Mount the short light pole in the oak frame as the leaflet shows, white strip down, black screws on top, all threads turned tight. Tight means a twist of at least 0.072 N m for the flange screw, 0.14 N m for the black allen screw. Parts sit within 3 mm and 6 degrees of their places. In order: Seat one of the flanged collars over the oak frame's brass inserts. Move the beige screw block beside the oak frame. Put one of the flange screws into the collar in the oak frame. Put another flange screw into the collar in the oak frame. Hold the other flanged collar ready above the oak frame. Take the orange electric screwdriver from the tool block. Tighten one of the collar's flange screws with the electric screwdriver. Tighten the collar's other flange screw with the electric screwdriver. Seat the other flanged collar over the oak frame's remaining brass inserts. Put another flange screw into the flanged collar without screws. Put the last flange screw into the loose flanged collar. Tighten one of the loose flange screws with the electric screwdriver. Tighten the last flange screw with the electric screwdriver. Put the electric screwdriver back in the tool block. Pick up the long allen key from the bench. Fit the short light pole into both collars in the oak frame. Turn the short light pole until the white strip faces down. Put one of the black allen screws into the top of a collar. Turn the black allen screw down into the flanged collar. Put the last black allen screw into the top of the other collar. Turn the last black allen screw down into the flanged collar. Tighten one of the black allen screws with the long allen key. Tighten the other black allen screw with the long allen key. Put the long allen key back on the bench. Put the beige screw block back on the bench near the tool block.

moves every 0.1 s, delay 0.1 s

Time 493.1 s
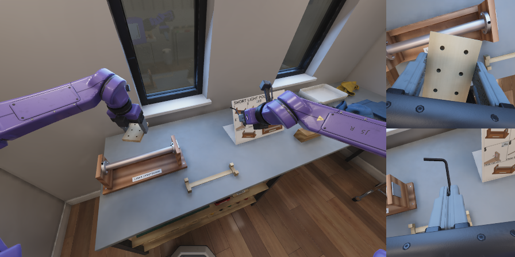C545 R547596355483571569597500524003e621559263 L441604347502598520599500490068e382555276 E500545

L500500500
hold
B500500498
B499500493
B498500484
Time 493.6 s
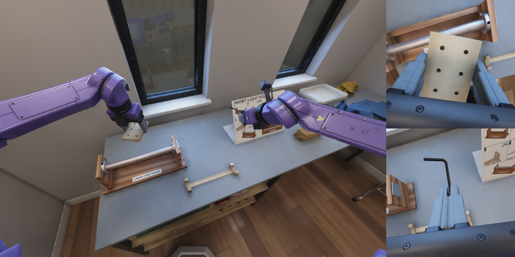C545 R547596355483571569597499524003e621559263 L441604347502598520599500489068e382555276 E500545

B496500474
R502500499 L502499499 B495500466
B494500458
L502499500 B493500451
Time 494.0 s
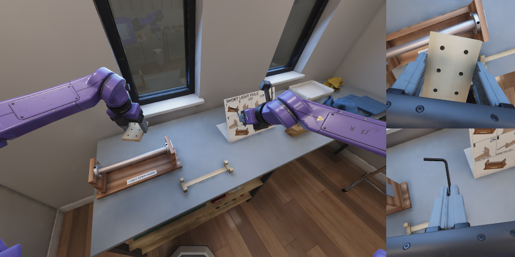C545 R547596355484571568597499524003e621559263 L442604347502598520599500489068e382555276 E500545

R501500499 B492500444
B491501438
R501499499 B490501432
B490501428
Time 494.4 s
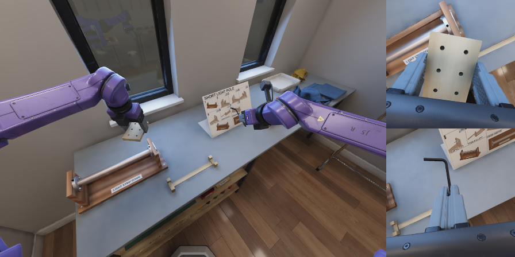C545 R548596355483571568597499524003e621559263 L442604348502598520599500489068e382555276 E500545

L501499499 B489501424
B489501420
B488501418
B488501416
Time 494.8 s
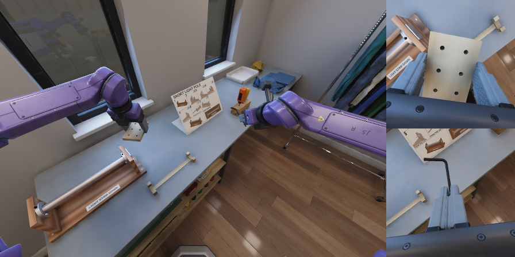C545 R548596355483571568597500524003e621559263 L442604348502598520599500489068e382555276 E500545

B488501416
B488501416
R500500499 B488501417
B488501419
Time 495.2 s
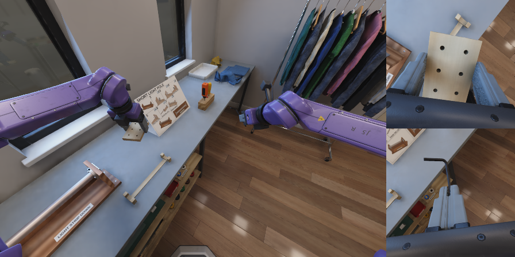C545 R548596355483571569597500524003e621559263 L442604348502598520599500489068e382555277 E500545

B489501422
B490501426
B490501431
B491501437
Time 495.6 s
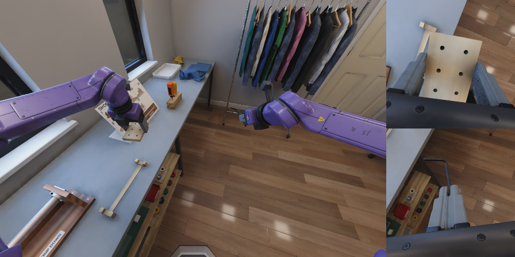C545 R548596355483571569597500524003e621559263 L442604348502598520599500489068e382555277 E500545

R499499500 B492501443
B493501449
B494501456
R499500500 L499500499 B495501464
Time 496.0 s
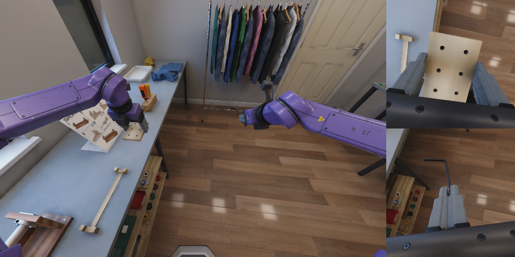C545 R548596355483571569597500524003e621559263 L442604348502598520599500489068e382555277 E500545

B496501472
R498500500 L498500500 B497500481
L498500500 B499500489
R498500501 L498500500
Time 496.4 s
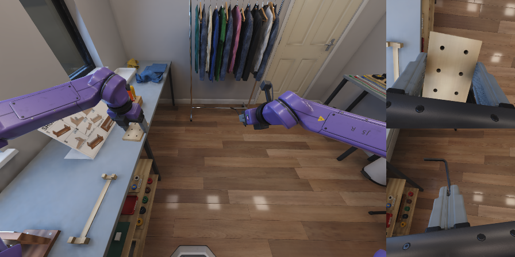C545 R547596355483571569597500524003e621559263 L442604348502598520599501489068e382555277 E500545

B504500499
B509500500
B514500500
B519500499
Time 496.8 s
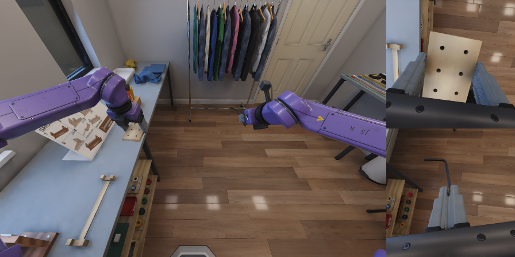C544 R547596355483571569597499524003e621559264 L441604348502598521599500489068e382555277 E500545

B524500498
B529500498
B533500498
B538500498
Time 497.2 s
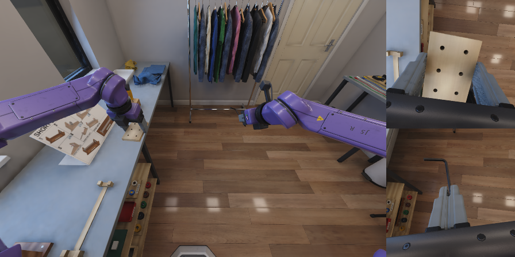C545 R547596355483571569597499524003e621559264 L441604348502598520599500489068e382555277 E500545

B542500499
B546500499
B550500499
B554500500
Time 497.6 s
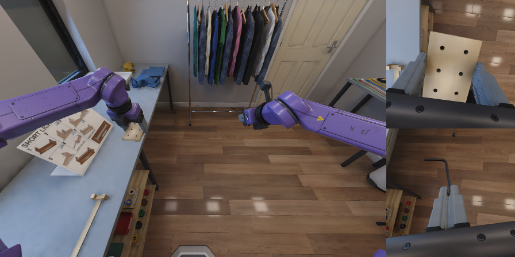C545 R547596355483571569597499524003e621559264 L441604348502598520599500489068e382555277 E500545

B557500500
B560500500
B564500500
B567500500
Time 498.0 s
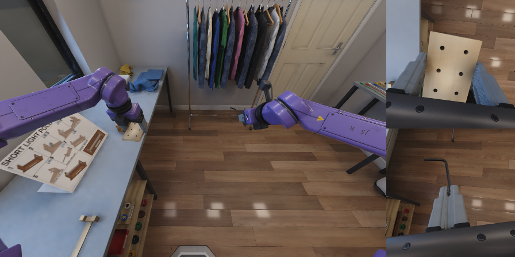C545 R547596355483571569597499524003e621559264 L441604348502598520599500489068e382555277 E500545

B569500500
B570500500
B572500500
B574500500
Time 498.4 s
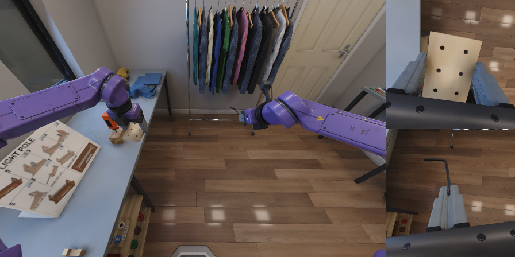C545 R547596355483571569597500524003e621559263 L441604347502598520599500489068e382555276 E500545

B576500500
B576500500
B576500500
B577500501
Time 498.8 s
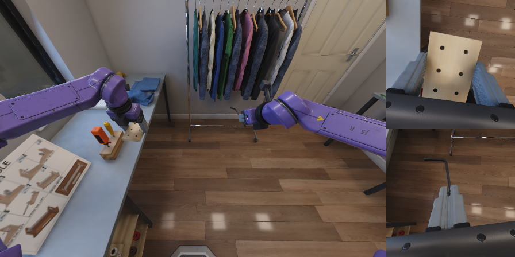C545 R547596355483571569597500524003e621559263 L441604348502598520599500489068e382555276 E500545

B577500501
B576500500
B575500500
B574500500
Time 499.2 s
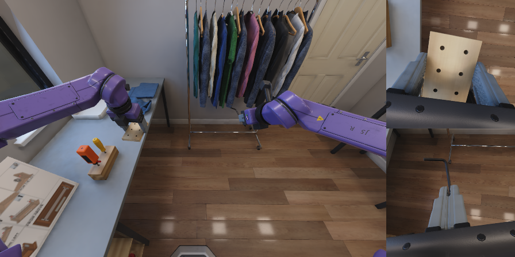C545 R547596355483571568597500524003e621559263 L441604347502598520599500489068e382555276 E500545

B573500500
B571500500
B569500500
B567500500
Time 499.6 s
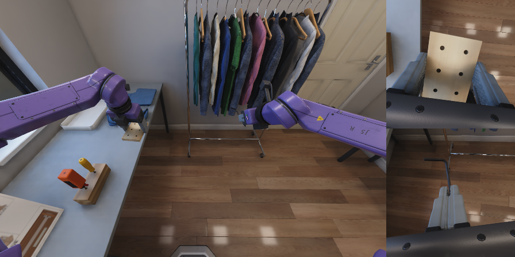C545 R547596355483571568597500524003e621559263 L441604347502598520599500489068e382555276 E500545

B564500500
B561500501
B558500501
B554500500
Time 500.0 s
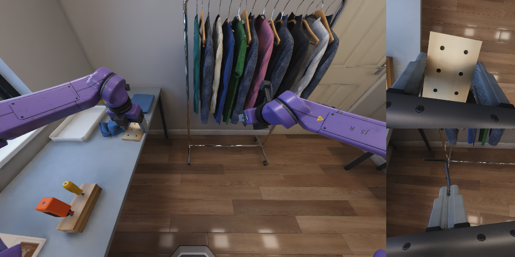C545 R547596355483571568597500524003e621559263 L441604347502598520599500489068e382555276 E500545

B550500500
B547500500
B543500500
B538500500
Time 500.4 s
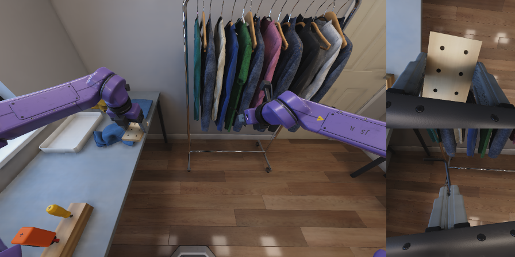C545 R547596355483571568597500524003e621559263 L441604347502598520599500489068e382555276 E500545

B534500500
B529500500
B524500500
B519500500
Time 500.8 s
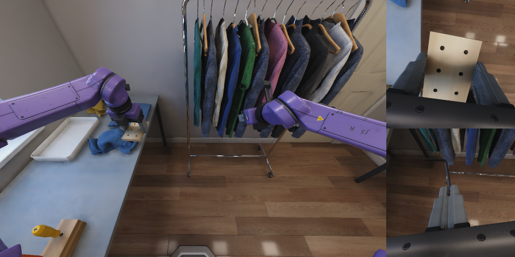C545 R547596355483571568597500524003e621559263 L441604347502598520599500489068e382555276 E500545

B515500500
B510500501
B505500501
B501500503
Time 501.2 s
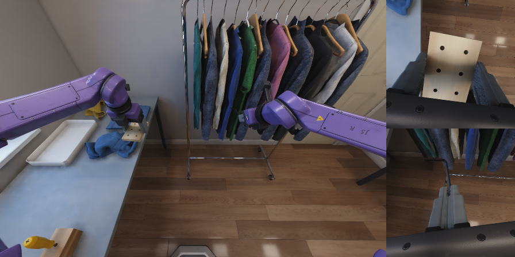C545 R547596355483571568597500524003e621559263 L441604347502598520599500489068e382555276 E500545

B500500506
B501500512
B502500518
B503500524
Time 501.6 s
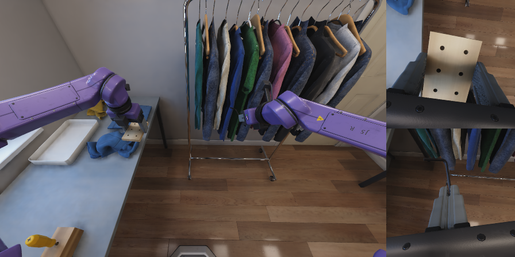C545 R547596355483571569597500524003e621559264 L441604348502598520599500489068e382555277 E500545

R498500501 L498501501 B504500529
B504501534
B504501538
B505501543
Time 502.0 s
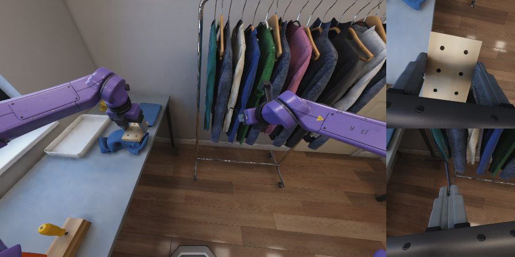C545 R547596355483571568597500524003e621559263 L441604347502598520599500489068e382555276 E500545

R500500500 B505501548
B506501553
R499500501 L499500500 B506501557
B507501561
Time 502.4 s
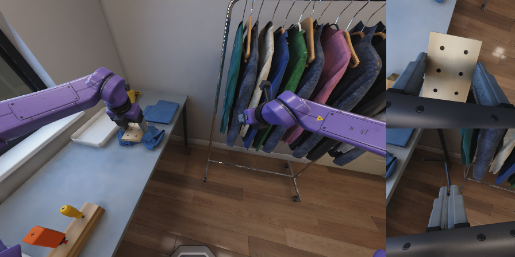C545 R547596355483571569597500524003e620559264 L441604347502598520599500489068e381555276 E500545

B507501564
B508501568
B508501571
R499500500500499500500 L500500500500499500500 B508501575
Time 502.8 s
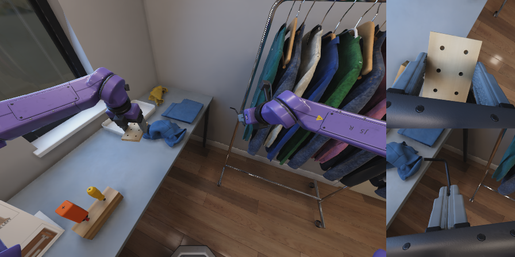C545 R547596355483571568597500524003e621559264 L441604347502598520599500489068e382555276 E500545

L499500500 B509501578
L499499499 B509501580
B509501582
B509501584
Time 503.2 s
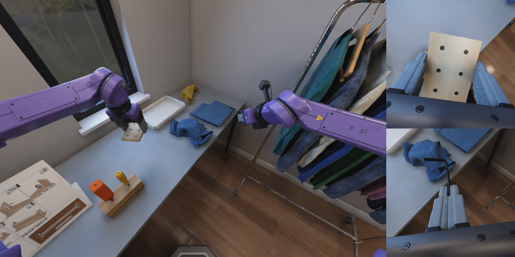C545 R547596355483571568597500525003e620559264 L441604347502598520600500490068e381555276 E500545

B510501586
B510501586
B509501587
B509502588
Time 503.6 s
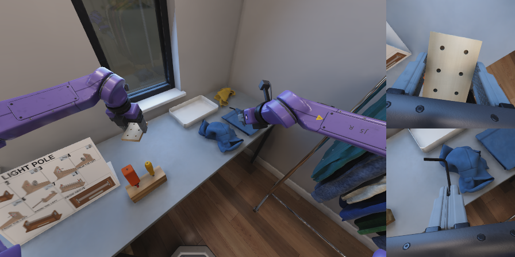C545 R547596355483571568597500525003e620559264 L441604347502598520600500490068e381555276 E500545

B510502588
B510502587
B509502585
B509502585
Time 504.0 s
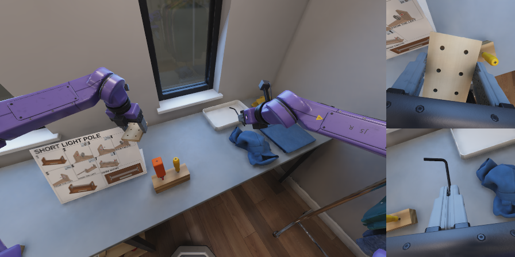C545 R547596355483571568597500525003e621559264 L441604347502598520600500490068e382555276 E500545

B509502584
B509502583
B509502580
B508502578
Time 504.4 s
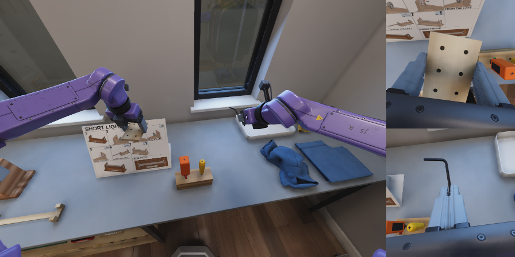C545 R547596355483571568597500525003e620559264 L441604347502598520600500490068e381555276 E500545

B508502575
B507502572
B507502569
B507502565
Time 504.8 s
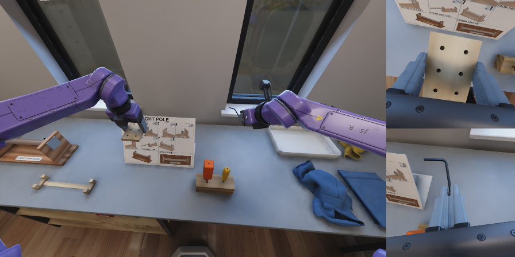C545 R547596355483571568597500525003e621559264 L441604347502598520600500490068e382555276 E500545

B506502562
B506502557
R501500499 B505502554
B505502550
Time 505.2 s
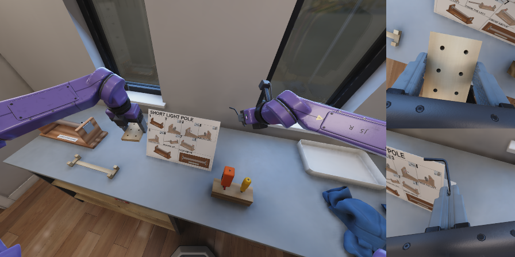C545 R547596355483571568597500525003e621559263 L441604347502598520600500490068e382555276 E500545

R501500499 L501500500 B504502545
B504502541
B503502535
B503502530
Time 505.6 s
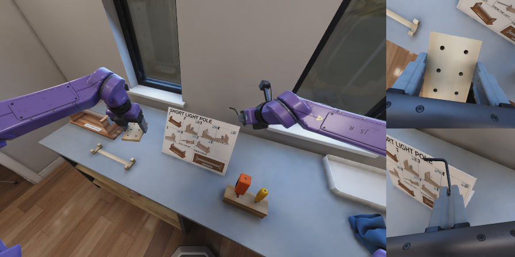C545 R547596355483571568597499525003e621559264 L441604347502598520600500490068e382555276 E500545

R501499499 B503502524
L501499499 B502502519
L501499500500501500500 B501502513
R502500499 L502499500 B501502509
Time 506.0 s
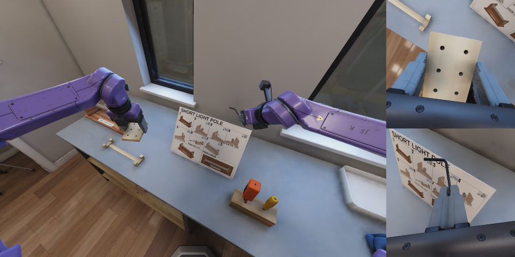C545 R547596355483571568597499525003e621559263 L441604347502598520600500490068e382555276 E500545

hold
hold
hold
hold
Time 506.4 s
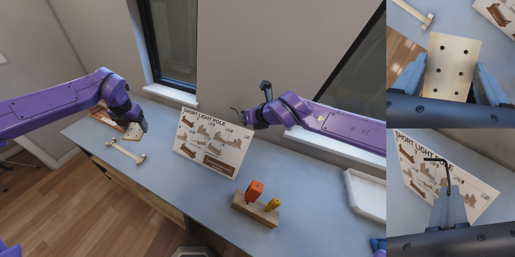C545 R547596355483571568597500525003e621559263 L441604348502598520599500489068e382555276 E500545

R507503499499503500500 L503504498500504500500 B500500500
R517507497499507500500 L508509496500509500500
R532513495497513500500 L515518493500517500500
R544518493496518501500 L521524491500524500500
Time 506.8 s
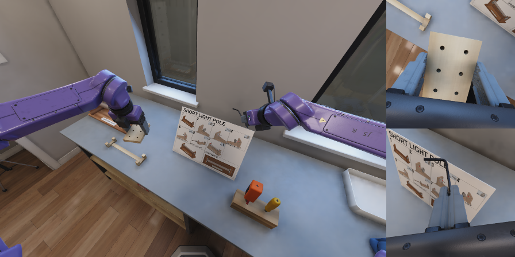C545 R551598354486572568598500519003e622560262 L443606347503598520598500482068e382556277 E500545

R554523492495522501500 L525530489500529500500
R558525492495523501500 L527532488500532499500
R560526491494524500500 L527533487500533499500
R558527491494524500500 L527533487500533499500
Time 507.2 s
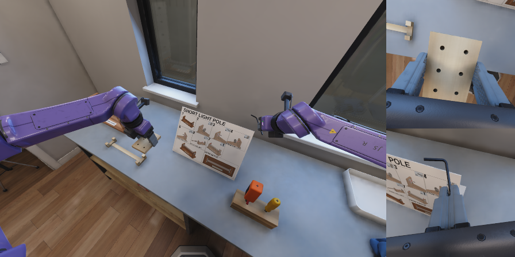C545 R571606351503576565600502492003e626565255 L452618343511598517585500447068e382559279 E500545

R552531494495522500500 L527534487500532500500
R543537499496518500500 L527534487500532500500
R530545505497513500500 L527534486499533500500
R520552510498509500500 L526534487499533500500
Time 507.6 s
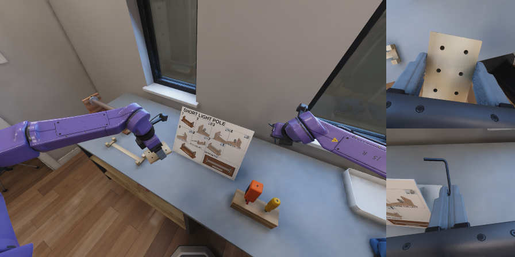C545 R589618349519580557594501466003e628570250 L463631338517598511555500416068e385563283 E500545

R512556514499506500500 L526534487500533499500
R509558516499504500500 L526533487500532499500
R507559516500503500500 L526533486500532499500
R507559515500503500500 L525533486500532500500
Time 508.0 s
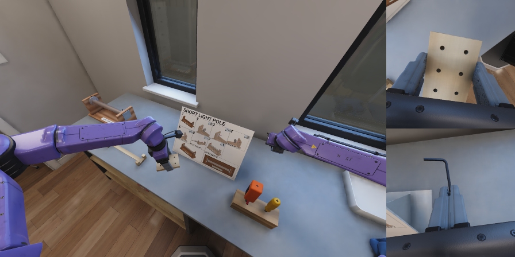C545 R595640354524581554591501458003e627571256 L473643332520598502514500401068e391567289 E500545

R507559515500503500500 L525534486500533500500
R507559515499503500500 L525533487500533500500
R507559515499504500500e484521530 L525533487500533499500
R507557515e482524528 L525533487500532499500e515510510
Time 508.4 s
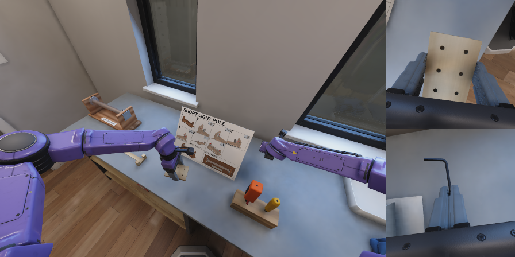C545 R598662360527581552589500454003e622575268 L482656327519598494471499404068e399572296 E500545

R505554513500503501500 L525533487500532499500e530519515
R504550510500502501500 L525533486500533500500
R501542506 L525533487500533501500
R500534503 L524534487500532500500
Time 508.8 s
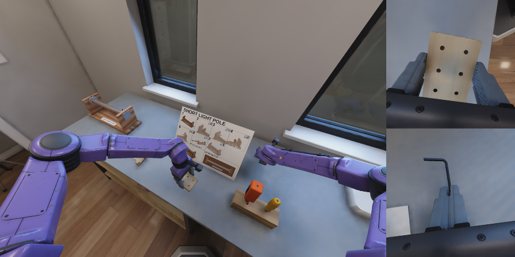C545 R600682364528582550587500451003e615584278 L492669322515598486434499425068e411579302 E500545

R499523501 L522534489500528500500
R499515500 L517534490500524499500
R500507500 L511533494501516499500
R499503499 L506531496501509499500
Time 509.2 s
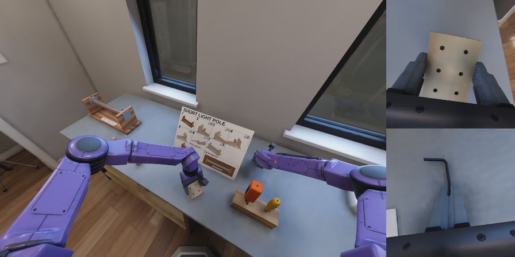C545 R600691365528582550587500451003e611589281 L499682318509598481412499453068e424586305 E500545

R499500500 L502526498
L501519499500501500500
L500511500
L500506500
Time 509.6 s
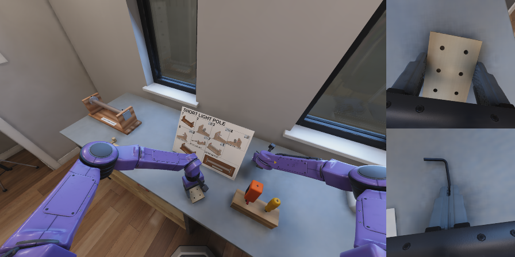C545 R600691365528582550587500451003e611590281 L500691317509598481410499457068e428592305 E500545

hold
hold
hold
R500500500500500500517 L500500500500500500522
hold
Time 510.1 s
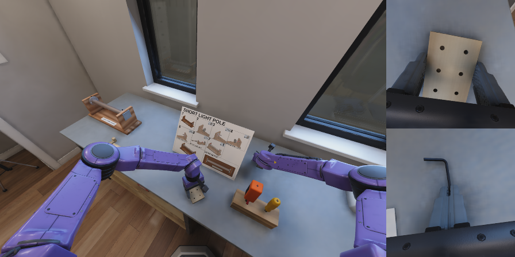C545 R600691365528582550587500451003e611590281 L500692317508598481410499457068e429593305 E500545

hold
hold
hold
hold
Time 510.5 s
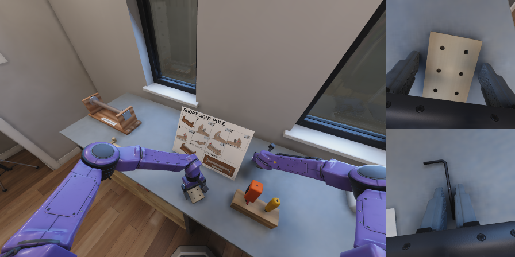C545 R600691365528582550587500451020e611590281 L500692317508598481410499457090e429593305 E500545

R500498500 L499498500
R499494499 L499494500
R499484498 L499484501
R498470496 L499471502
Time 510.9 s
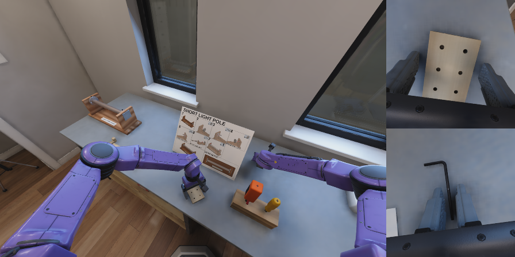C545 R600690365528582550587500451020e611589281 L500691317508598481410499457090e429593305 E500545

R499457493 L499457503
R499447491 L499446503
R501441490 L499440503
R502439490 L499438502
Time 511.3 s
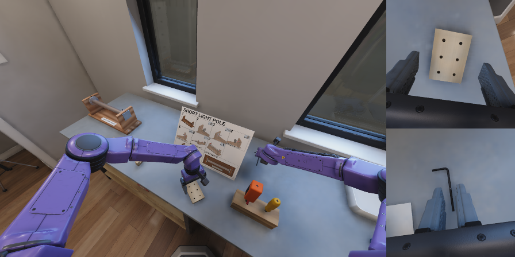C545 R600673362528582550587500451020e617582276 L500674319509598481410500457090e425584305 E500545

R503439490 L499439502
R504440490 L499439502
R504441490 L499440502
R504445490 L499442501
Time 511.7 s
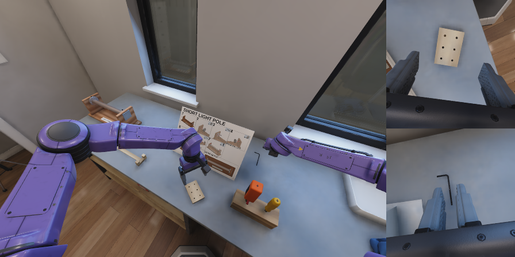C545 R601651358528582551587501451020e623573265 L499651320509598481410500457090e420571304 E500545

R503454492 L500451500
R503467495 L500464500
R502481498 L500479501
R501492500
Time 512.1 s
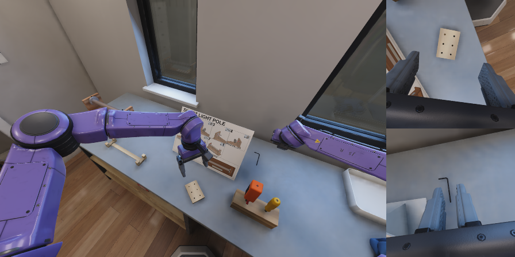C545 R602635356528582550587501451020e626571257 L499634320508598481410500457090e418561302 E500545

L500498501
hold
hold
hold
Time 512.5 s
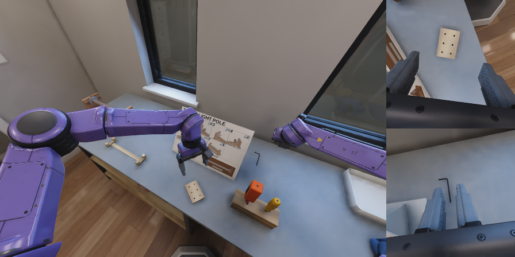C545 R602634356528582550587500451020e626570256 L499633320508598481410499457090e418560301 E500545

hold
hold
hold
hold
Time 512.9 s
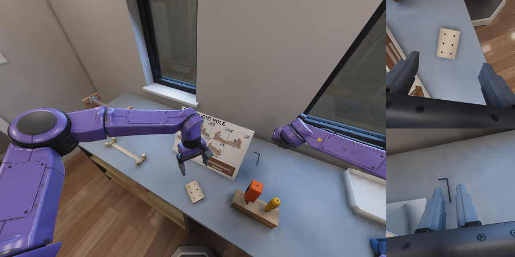C545 R602634356528582550587500451020e626570256 L499633320508598481410499457090e418560302 E500545

hold
hold
hold
hold
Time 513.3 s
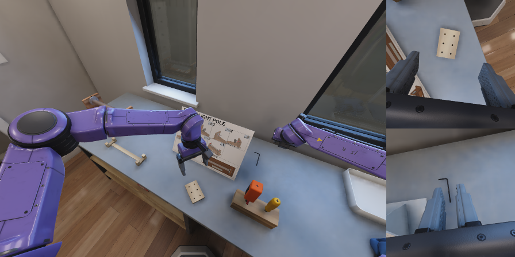C545 R602634356528582550587500451020e626570256 L499633320508598481410499457090e418560302 E500545

done
